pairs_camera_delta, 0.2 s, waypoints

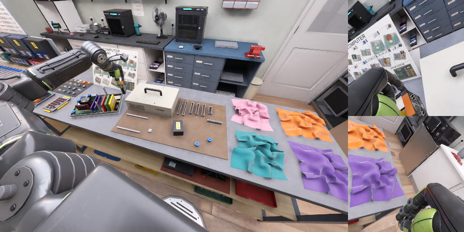R 568 244 254, 0 67 74, 89 -34 31, 0, tips 14 43 123, 24 50 125, 6 51 126, -10 41 60, -21 40 55. L -299 -189 662, 0 67 74, 8 74 -67, 35, tips 17 -12 125, 14 -79 125, 6 -45 63, -10 -43 56, -22 -42 51. Base. Head 28 48. Camera 572, 0 -67 -74

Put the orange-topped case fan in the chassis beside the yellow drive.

R: rotation rx=+0.0 ry=+0.0 rz=+0.1 thumb thumb_x=+2 thumb_y=+3 thumb_z=-1 index index_x=+0 index_y=-1 index_z=+0 middle middle_x=+0 middle_y=-2 middle_z=-1 ring ring_x=+0 ring_y=+0 ring_z=+0 little little_x=+0 little_y=+0 little_z=-1 | L: position x=-52 y=-2 z=+3 rotation rx=+0.0 ry=-1.3 rz=-1.5 grip=-15 thumb thumb_x=+2 thumb_y=-30 thumb_z=-6 index index_x=+4 index_y=+29 index_z=-7 middle middle_x=+0 middle_y=+0 middle_z=+0 ring ring_x=+0 ring_y=+0 ring_z=+0 little little_x=+0 little_y=+0 little_z=+0 | base forward=+0 left=+0 turn_left=+0.0
